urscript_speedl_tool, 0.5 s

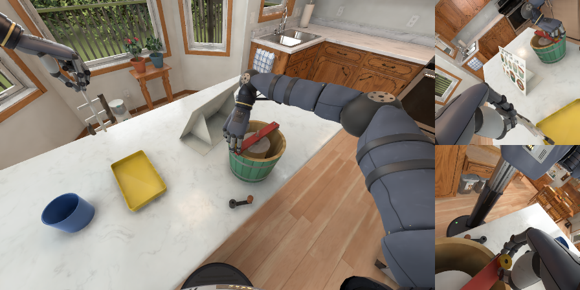R 77 441 394, 1 100 0, -43 0 -90, 23, tips 15 28 124, 24 65 126, 7 67 125, -10 40 62, -21 39 55. L -411 237 451, 0 100 0, -77 0 -63, 0, tips 19 -38 124, 25 -52 126, 6 -54 125, -10 -43 56, -22 -42 51. Base. Head -2 48. Camera 664, 0 74 67, 100 0 0

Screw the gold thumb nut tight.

speedl(in_tool([0.000, -0.001, 0.001, -0.01, -0.01, 1.97]), a=5) # right
rq_move(234) # right
set_thumb([0.000, 0.007, -0.002]) # right
set_index([-0.001, -0.003, -0.001]) # right
set_middle([-0.002, -0.002, -0.001]) # right
set_ring([0.001, 0.002, -0.008]) # right
set_little([-0.001, 0.001, -0.005]) # right
speedl(in_tool([0.000, 0.000, 0.000, 0.00, 0.00, 0.00]), a=5) # left
rq_move(255) # left
set_thumb([0.000, 0.000, 0.000]) # left
set_index([0.000, 0.000, 0.000]) # left
set_middle([0.000, 0.000, 0.000]) # left
set_ring([0.000, 0.000, 0.000]) # left
set_little([0.000, 0.000, 0.000]) # left
set_base([0.000, 0.000, 0.000])
set_head([0.00, 0.00])
